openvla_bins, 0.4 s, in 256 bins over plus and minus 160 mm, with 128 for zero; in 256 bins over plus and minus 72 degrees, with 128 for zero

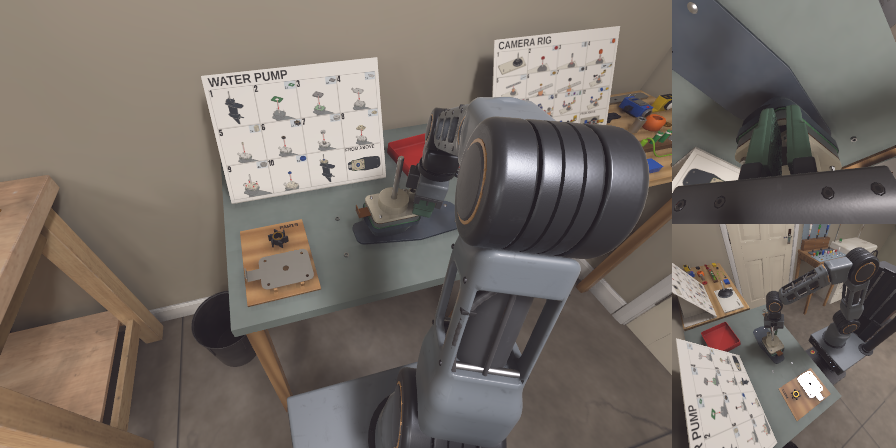R 187 -35 691, -4 66 75, -28 72 -64, 9. Base. Head -14 49. Camera 590, 0 -66 -75

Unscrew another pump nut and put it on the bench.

127 123 132 130 86 79 0 128 128 128 128 128
